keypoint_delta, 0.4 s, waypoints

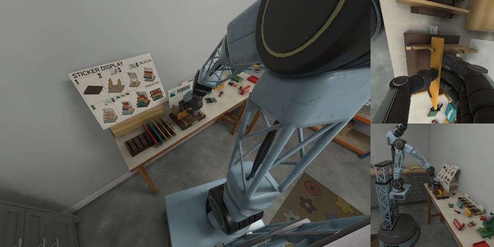R 19 552 603, -23 93 30, -56 -38 73, 0, tips 0 1 169, 30 24 179, 0 24 179, -30 24 179. Base. Camera 1508, 0 74 67, 100 0 0

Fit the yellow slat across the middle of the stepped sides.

R500500500505504493495497506t500492504i500502499m500502499r500503500 B500500500
